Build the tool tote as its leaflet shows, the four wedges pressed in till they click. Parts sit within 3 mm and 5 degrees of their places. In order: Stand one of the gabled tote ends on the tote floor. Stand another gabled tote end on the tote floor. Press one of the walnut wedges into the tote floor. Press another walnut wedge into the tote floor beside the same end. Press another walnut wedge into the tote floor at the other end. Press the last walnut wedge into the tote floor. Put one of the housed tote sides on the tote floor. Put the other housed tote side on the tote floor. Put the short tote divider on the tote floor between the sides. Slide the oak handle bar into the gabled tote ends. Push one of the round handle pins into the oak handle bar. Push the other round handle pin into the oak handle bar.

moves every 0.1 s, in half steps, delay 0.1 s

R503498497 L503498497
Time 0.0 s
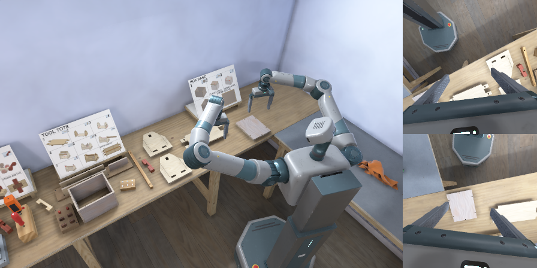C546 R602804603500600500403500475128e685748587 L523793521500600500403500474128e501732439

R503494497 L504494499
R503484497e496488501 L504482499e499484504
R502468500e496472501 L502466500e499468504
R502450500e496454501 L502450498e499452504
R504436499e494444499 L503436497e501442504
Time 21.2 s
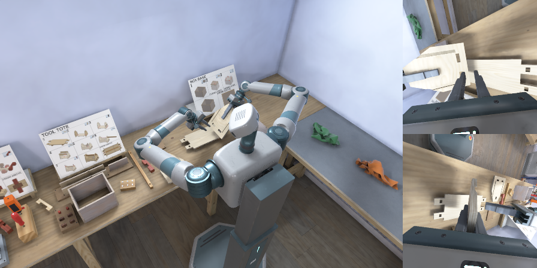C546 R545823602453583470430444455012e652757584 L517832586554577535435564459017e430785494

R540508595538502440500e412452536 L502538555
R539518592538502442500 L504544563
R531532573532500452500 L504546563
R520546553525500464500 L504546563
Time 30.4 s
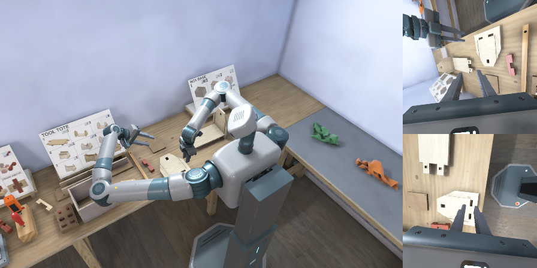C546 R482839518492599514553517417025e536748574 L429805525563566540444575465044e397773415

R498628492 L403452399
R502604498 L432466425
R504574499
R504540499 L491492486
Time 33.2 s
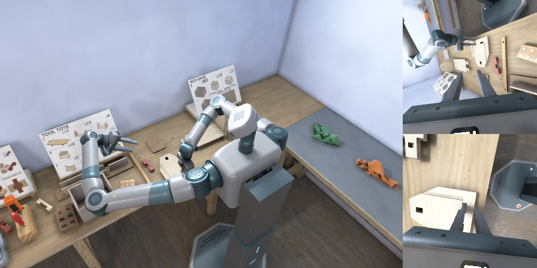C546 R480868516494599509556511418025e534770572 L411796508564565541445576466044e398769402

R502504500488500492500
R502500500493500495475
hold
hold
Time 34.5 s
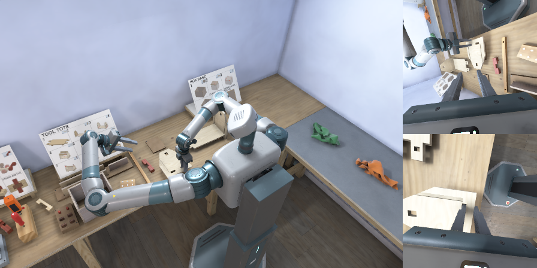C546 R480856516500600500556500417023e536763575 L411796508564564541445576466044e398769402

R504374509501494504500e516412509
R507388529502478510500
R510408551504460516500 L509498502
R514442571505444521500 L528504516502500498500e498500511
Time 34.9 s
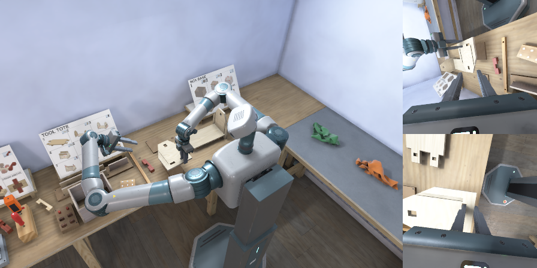C546 R480836518498600500559501419023e539748577 L411797508564564541445576466044e398769402

R514470581506438525500 L552510531503500495500e498510519
R515496585506434525500 L569514544505502493500e499518523
R515506585506434527500 L577516548505500493500e498522529
R515512585508434527500 L577516548505500493500e498520529
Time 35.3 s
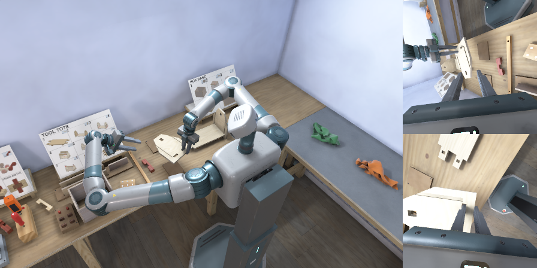C546 R482829530486599500582511444023e554745585 L417798512566563542447578467044e398770403

R515510583508434527500 L579516548505500493500
R515510583508434527500 L579516548506500492500
R517510582506432527500 L579516548506500492500
R517512582507432529500 L579516550506500492500
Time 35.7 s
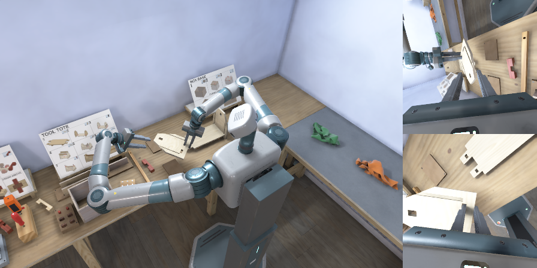C546 R484831544473596495594525479023e572749593 L430801520568559543450581469044e398773408

R517510582505434530500 L577516550505500493500
R519510582504434528500 L579516550505500493500
R516508580506434527500 L577516548505500493500
R516508572506440525500 L577516548506500492500
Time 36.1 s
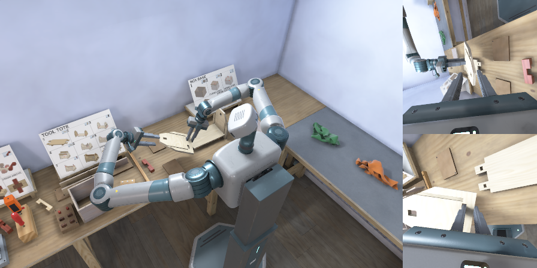C546 R487834557463591485590540517023e591755596 L442804528571555544454584471044e398778414

R514508562505448523500 L574516545505500493500e505528542
R511506541502468516500 L554512531e504518534
R507500521500484510500 Le502510520
L509500504502498500500
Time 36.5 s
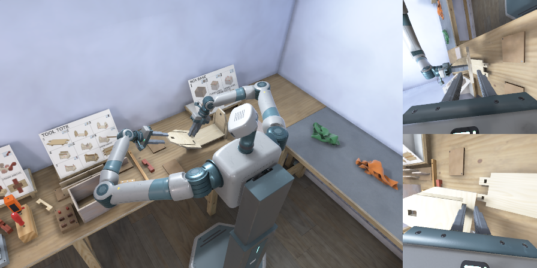C546 R489836568458587474575549544023e600761597 L454807536573551546457586473044e399783421

R502496498500498502500
R501496496
hold
R502496500498498500500 L512504506
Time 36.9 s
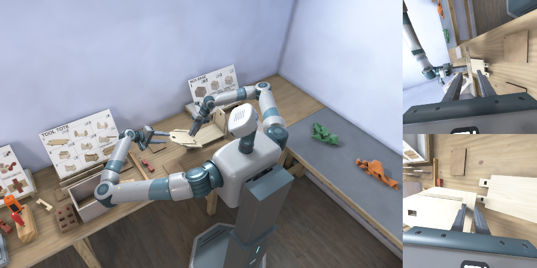C546 R489836569457586474573550546023e601762597 L454808537573550547457587473044e399783421

L524514515500502498500
L543526527
L557536536
L567542540e510526555
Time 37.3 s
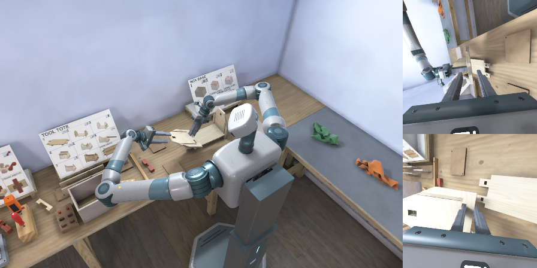C546 R489836569458587473573550546023e601762597 L457809539574550546458587474044e399785423

L573546543e513528557
L575546542e515528558
L575546542e518532560
L563538535e518530551
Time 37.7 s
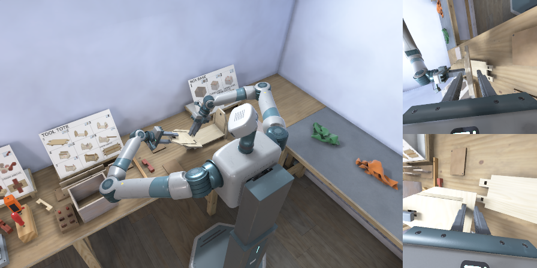C546 R489836569458587473573550546023e601762597 L468817546574549546458587474044e401789432

L544526523e512520536
L523512511
hold
L504500499500500500460
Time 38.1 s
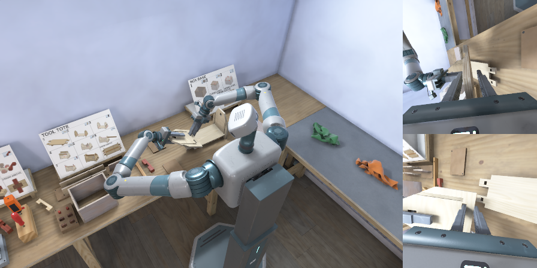C546 R489836569458586473573550546023e601762597 L477823551574550546458587474044e403793438

L502498500500500500460
L502498500500500500474
hold
R502498498500500500510
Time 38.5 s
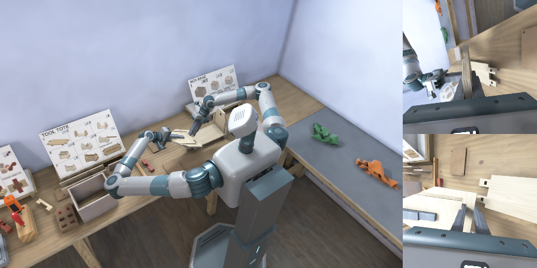C546 R489836569458586473573550546023e601762597 L477823551574549546458587474012e404793438

R502498498500500500503
R503492497
R508484500e500488500
R513476503
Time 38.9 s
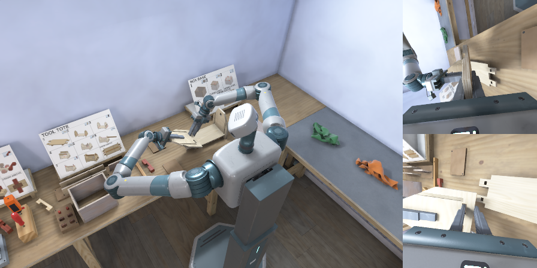C546 R489835569458587473573550546026e601762597 L477823551574550546458587473012e404793438

R516470507
R516472507 L502500508494500512500
R514476507 L500502527482500531500
R512480506 L496502544470500550500
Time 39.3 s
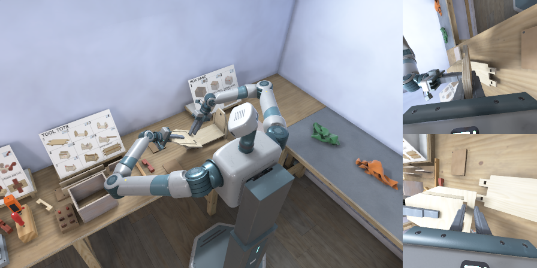C546 R491831570458586473573550546026e603759597 L477823551573551545457586473012e404792439

R512482506 L493504553462500560500
R517496511500500500474 L490502556459498565500
R531520518502500498500 L488500554460498567500
R541542526503500495500 L487498552462498566500
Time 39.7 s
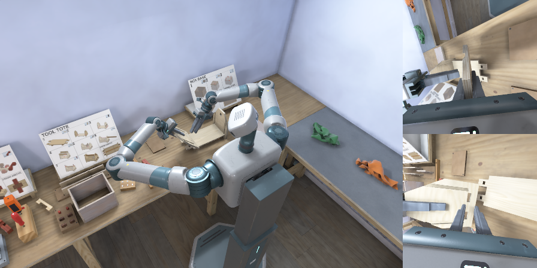C546 R493829572458586473573550546014e605757597 L476824559554577533435563459012e405777459

R550556530505500495500 L487500552462500566500
R551560534505498495500e520522498 L489512550463500562500e600418654
R550562532505498493500 L490530545464500557500e610440643
R551560534 L494548536473498545500
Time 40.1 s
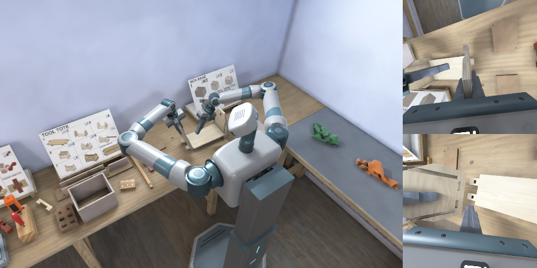C546 R500837576460588475574547547000e610761596 L474825568522597513418525449012e417761485

R550560532503500493500 L497562521484500530500
R543558527503500495500 L500570510493500516500
R531556518503500495500 L502576500
R514550507503500497500 L504568499
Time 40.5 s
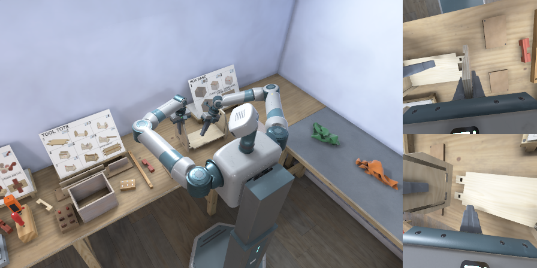C546 R508847582463590475575544548000e615765595 L473835573500600500415500447012e430759499

R504546499 L503554497
R495538495502500498500 L504532499
R490534490e476512501 L504514499
R485532487
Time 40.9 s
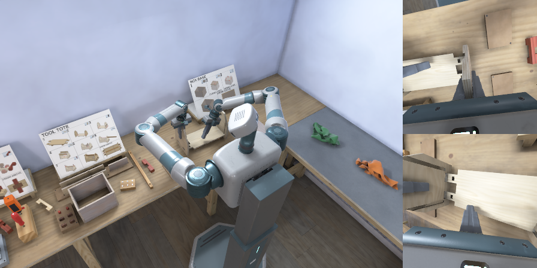C546 R510856584464590476576543549000e615769595 L473845574500600500415500447012e431765500

R482532486
R485526487
hold
hold
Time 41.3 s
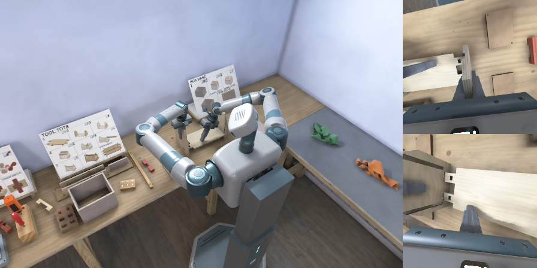C546 R507861582465591476576542549000e611771595 L474846574500600500415500447012e432765501

hold
hold
R499498496
hold
R497498495 L497496495
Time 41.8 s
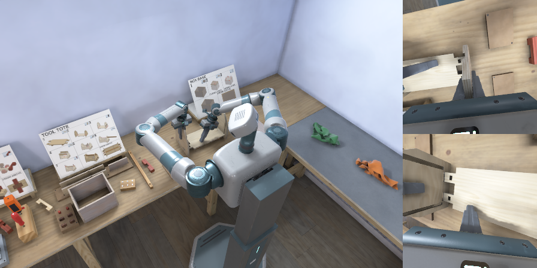C546 R507862582465591477576542549000e611771595 L474846574500600500415500447012e432765501

R496498493 L494496493
hold
hold
hold
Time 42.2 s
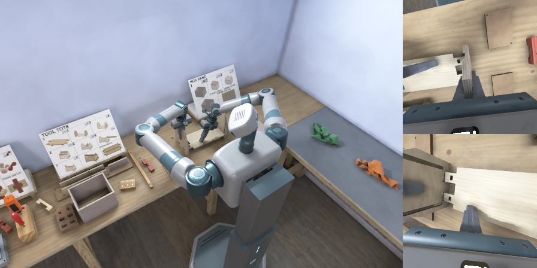C546 R506862581465591477576542549000e610771595 L473846573500600500415500447012e431765500

hold
R500500498 L502498500
R500504498 L505500503498500498500
R499506496 L505502503
R499506496 L507500503
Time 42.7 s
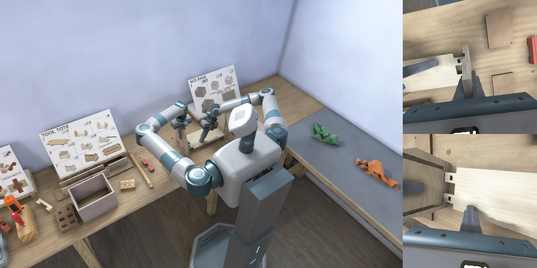C546 R506863581465591476576542549000e610772595 L474846574500600499415500447012e432766501

R499504496 L506500501
L504500501
L502500502
L500498502
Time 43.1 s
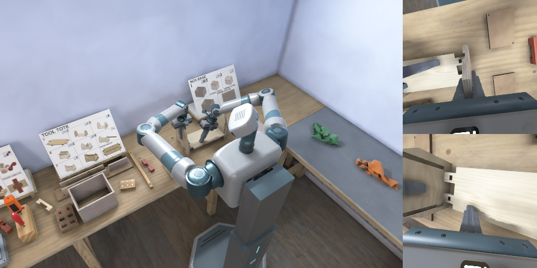C546 R506863581465591477576542549000e610772595 L475846575500600499415500447012e433766502

L504498499502500500500
L505498497
L505498497
L504498501
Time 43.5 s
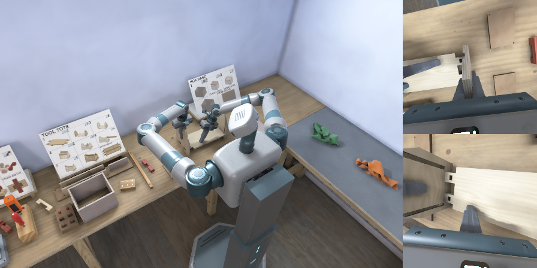C546 R506863581465591477576542549000e610772595 L475846575500600499415500447012e433766502

hold
hold
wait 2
L509498502
L516498509
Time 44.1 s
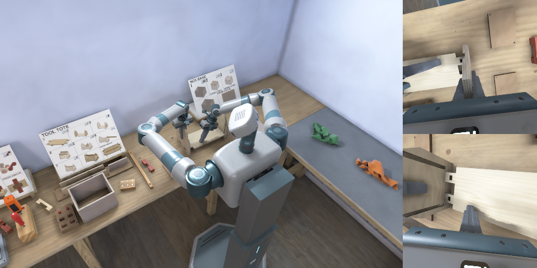C546 R506863581465591477576542549000e610772595 L476846575500600499415500447012e434766502

L523498513e523498519
L525498513
L523498513
L525498513
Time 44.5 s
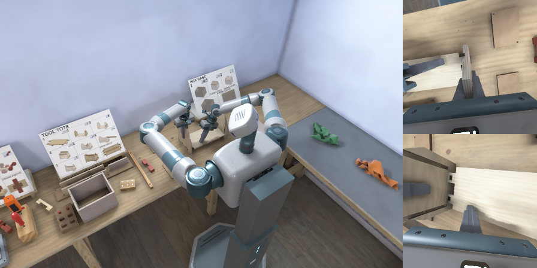C546 R506863581465591477576542549000e610772595 L479846577500600499415500447012e437766505

L526498515
L523498513
L521498512
L516498509
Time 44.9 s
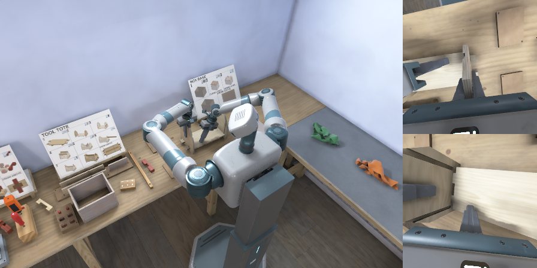C546 R506863581465591477576542549000e610772595 L483846580500600499415500447012e440766507

hold
L504498501502500500524
hold
hold
